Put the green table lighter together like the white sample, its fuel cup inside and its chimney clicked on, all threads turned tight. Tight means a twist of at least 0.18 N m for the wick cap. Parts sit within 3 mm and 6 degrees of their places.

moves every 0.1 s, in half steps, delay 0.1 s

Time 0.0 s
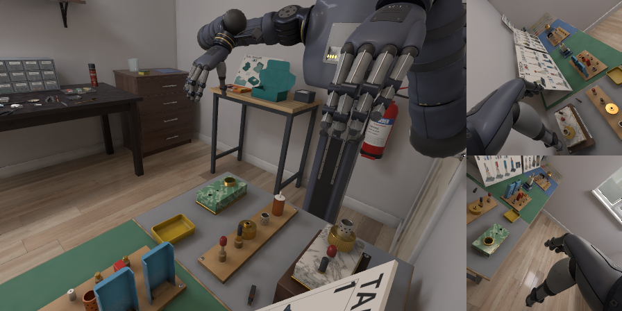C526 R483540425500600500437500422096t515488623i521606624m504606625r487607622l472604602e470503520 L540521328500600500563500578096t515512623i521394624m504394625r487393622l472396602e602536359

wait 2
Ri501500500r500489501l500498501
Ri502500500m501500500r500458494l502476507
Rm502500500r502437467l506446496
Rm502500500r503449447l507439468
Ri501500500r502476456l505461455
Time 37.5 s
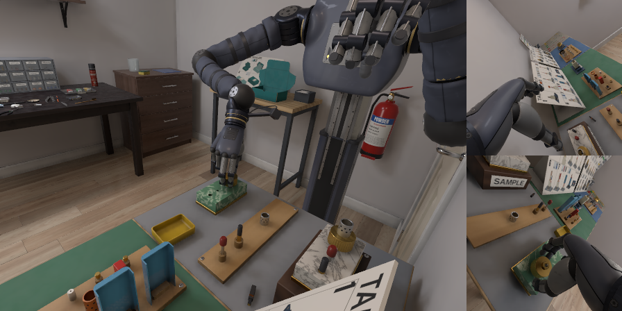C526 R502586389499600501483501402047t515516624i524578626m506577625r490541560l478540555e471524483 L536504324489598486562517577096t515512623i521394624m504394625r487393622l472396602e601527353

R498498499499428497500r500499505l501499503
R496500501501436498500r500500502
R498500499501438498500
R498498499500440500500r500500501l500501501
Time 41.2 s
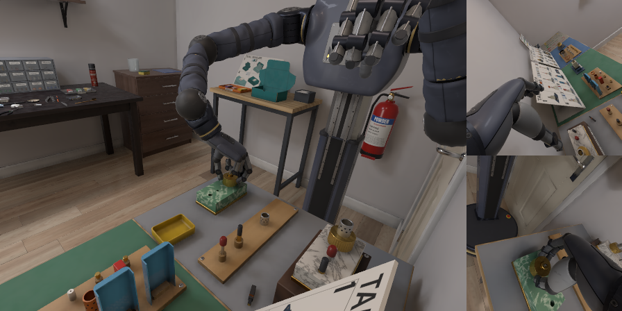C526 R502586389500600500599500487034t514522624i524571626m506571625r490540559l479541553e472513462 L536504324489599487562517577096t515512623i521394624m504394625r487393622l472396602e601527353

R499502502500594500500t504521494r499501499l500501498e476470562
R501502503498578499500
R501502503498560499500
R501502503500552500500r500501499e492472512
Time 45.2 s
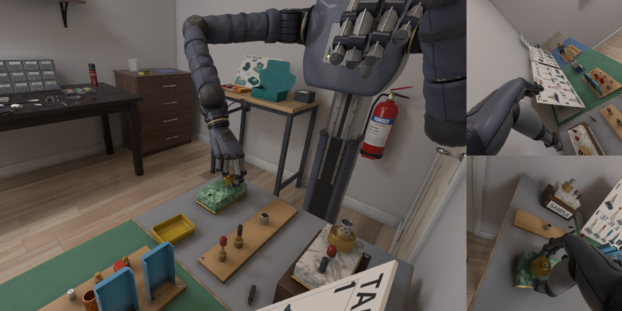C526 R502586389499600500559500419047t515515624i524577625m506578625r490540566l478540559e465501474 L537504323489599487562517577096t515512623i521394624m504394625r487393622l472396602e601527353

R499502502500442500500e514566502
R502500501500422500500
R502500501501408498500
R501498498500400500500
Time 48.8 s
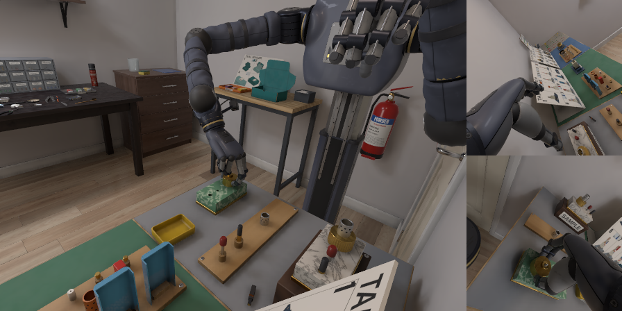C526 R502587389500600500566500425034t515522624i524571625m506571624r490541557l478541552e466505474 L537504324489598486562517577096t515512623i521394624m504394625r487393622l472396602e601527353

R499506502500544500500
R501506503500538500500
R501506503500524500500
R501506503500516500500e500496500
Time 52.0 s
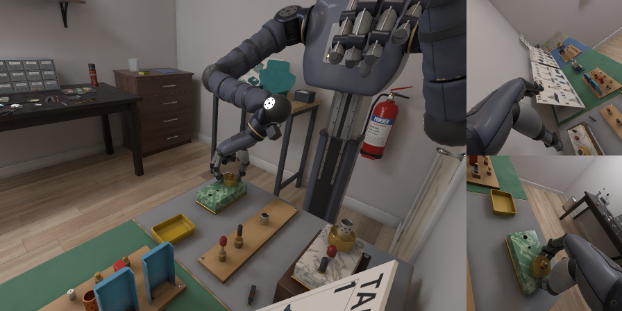C526 R502587390501600500400501497032t510523624i524571625m506569624r490543555l478542551e484533458 L537504324489598486562517577096t515512623i521394624m504394625r487393622l472396602e601527353

Rt515524493m500492497
hold
Rt512520495i498489498m500494498
Rt505507499i499496499m500498499
R499500496500504500500t500499500i500501500m500501500
Rt500498500i500502500m500502500
R501498496t501497500i500503500m500503500
R501488498t501497500i500504500m500504500
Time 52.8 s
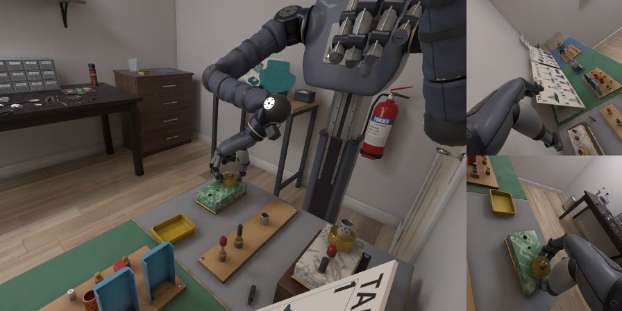C526 R502588390501600500400501499036t509520624i525572625m506571624r490543555l478542551e484534458 L536504324489598486562517577096t515512623i521394624m504394625r487393622l472396602e601527353

R501476498t503495500i499504500m500506500r500499502l500499501
R507462492t504496501i499503500r500498506l501498505
R515452480t504498501m500503501r500499504l500498504
R530464459i500501500r500499507l501498506
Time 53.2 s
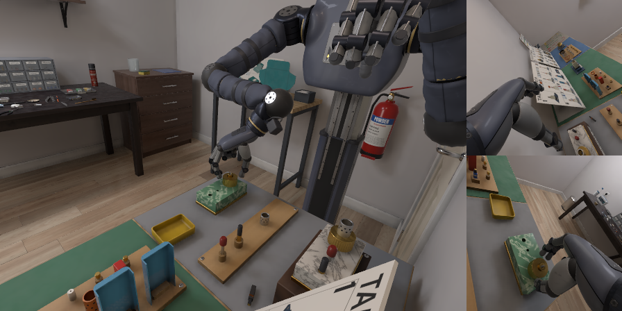C526 R502583389501600499400501499046t512516624i524577625m506577625r490542558l478541552e484532457 L536504324489599486562517577096t515512623i521394624m504394625r487393622l472396602e601527353

R545486439e538492432
R557508419r500499505l501500504e550482415
R562522410t501500500l500500502e564480411
R560532416499498502500e574494425
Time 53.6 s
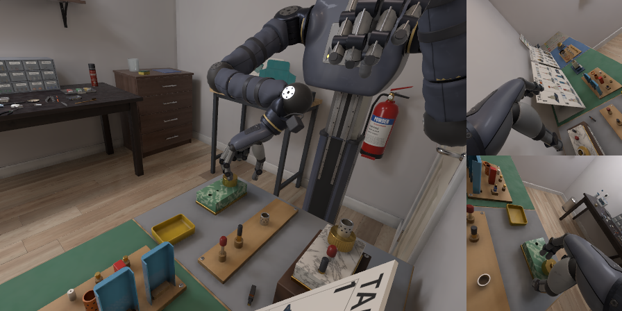C526 R511579376501600500400501499047t514515625i524577625m506578625r490540565l479539558e491529443 L536504324489598486562517577096t515512623i521394624m504394625r487393622l472396602e601527353

R552538428e574502439
R537532449e554496456
R522520469e530486470
R509510486e513488485
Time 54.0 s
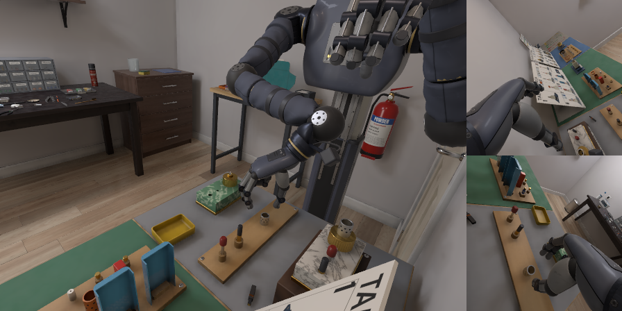C526 R523586360500600500400500498047t515515625i524577625m506578625r490540566l479539560e506528429 L537505323489598486562517577096t515512623i521394624m504394625r487393622l472396602e601527353

hold
hold
hold
R501514503t500504500i500497500m500496500
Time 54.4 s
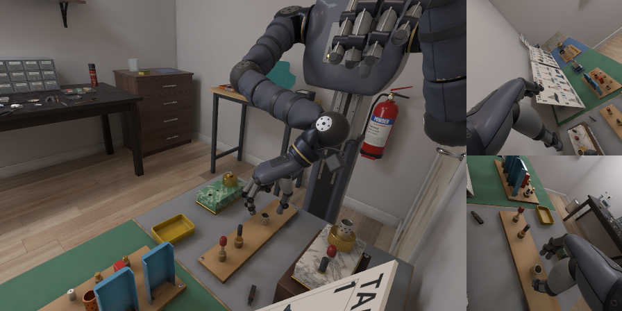C526 R524587358500600500400500498047t515515625i524577625m506578625r490540566l479539560e508526427 L536504324489598486562517577096t515512623i521394624m504394625r487393622l472396602e601527353

R501526504t500506500i500495500m500495500
R501526503m500495500
R500520500t500505500i500495500m500495500
Rt500502500i500499500m500499500
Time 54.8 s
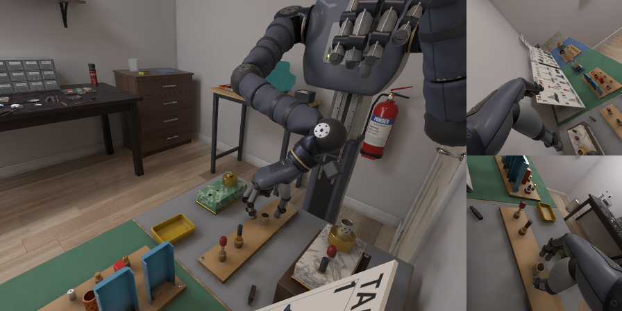C526 R524591359500600500400500498038t515520625i524573625m506573625r490540566l479539560e509528427 L536504323489599487562517577096t515512623i521394624m504394625r487393622l472396602e601527353

R499504502t500506499i500497500m500497499r500500499l500500499
Rt500502499i500499500r499500500l501500500
Rt500507499i499496500m500496499r500500499l500500499
Rt500501500i500499500m501500500r500500501l500500501
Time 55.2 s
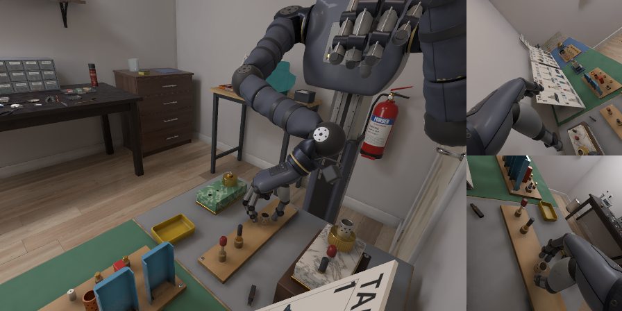C526 R524593359500600500400500498030t515525624i524570625m506570625r490540565l479539559e510529428 L537504323489598487562517577096t515512623i521394624m504394625r487393622l472396602e602527353

Ri500497500m500498501
R500498500500498500500t500507501i500490500m500491501
Rt500509500i500489500m500489500
Rt500505499i500498499m500498499r500500499l501500499
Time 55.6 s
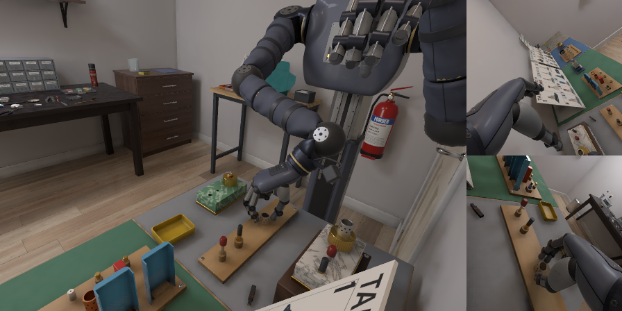C526 R524593359500600500400500497023t515528624i524566625m506566626r490540566l478539560e509529428 L537504323489598487562517577096t515512623i521394624m504394625r487393622l472396602e602527353

Rt501510497i499497499m500497498r500500497l501500497
Rt501515495i499495498m500495497
Rt501512496i499493498r500500497l501500497
R499498502i499492497m500493497r500500497l501500497
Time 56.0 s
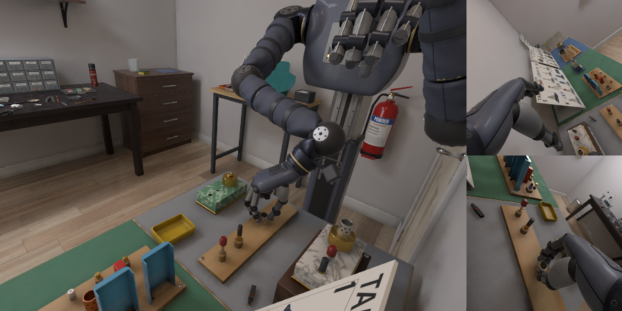C526 R524593359500600500400500497013t515534624i524562625m506563625r490540564l479539557e509529428 L536504323489599487562517577096t515512623i521394624m504394625r487393622l472396602e602527353

R493488510t501511497i499493498r500500497
R485474522500498500500r500500497l500500498
R470456543500496500500r500500497l500500498
R455440563500496500500e420476546
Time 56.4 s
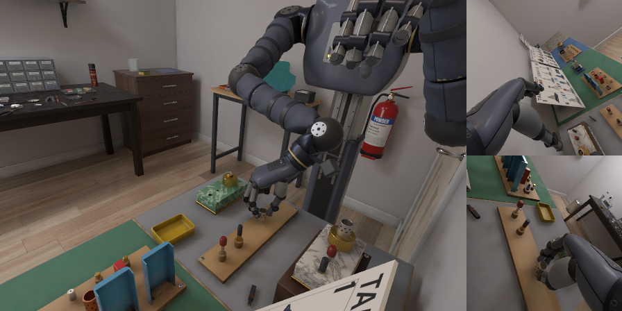C526 R523590361500600500400500497013t515533624i524561625m507562625r490540561l479539555e506528430 L537505323489599487562517577096t515512623i521394624m504394625r487393622l472396602e602527353

R442436578500494500500t501512496m499494498r500501498l500501498
R438442585500494500500e409462570
R443460583502494501500e420456567
R450480572503496499500r499501499l500501499e440468565
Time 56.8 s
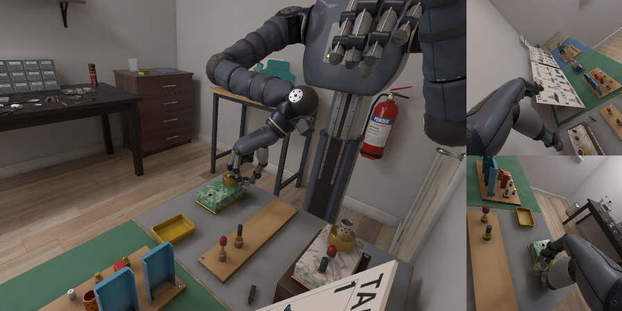C526 R511577377500600499400500492013t515533624i524561625m506562625r491540558l479540552e487522442 L536505324489599487562517577096t515512623i521394624m504394625r487393622l472396602e601527353

R465498550503498499500
R478508529502498501500
R489510513r500501499l500501499
R497508503
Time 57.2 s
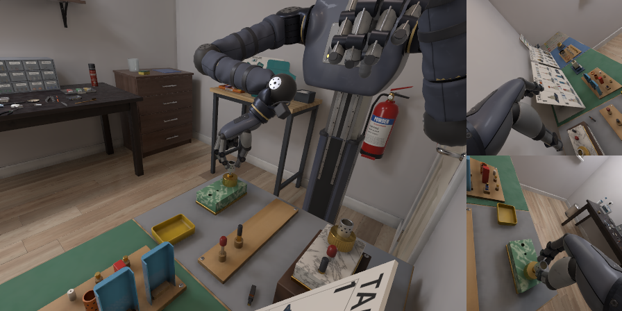C526 R502575389500600499401500490013t515534624i524561625m506562625r490541557l478541551e478518453 L536504324489598486562517577096t515512623i521394624m504394625r487393622l472396602e601527353

hold
hold
hold
R502500501
R504504501497500503500
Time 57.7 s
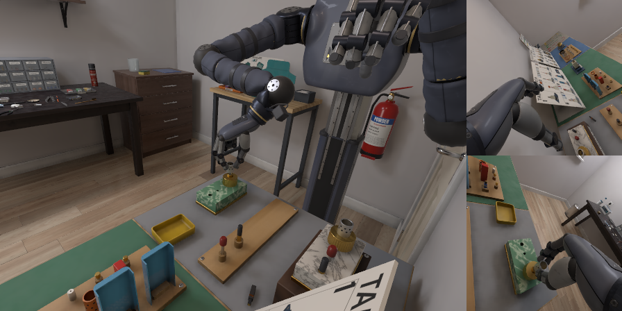C526 R502577389500600500401500490013t515534624i524561625m506562625r490542556l478542551e477519454 L536504324489599487562517577096t515512623i521394624m504394625r487393622l472396602e601527353

R506508502494500505500
R504506501494500505500
R500504500
hold
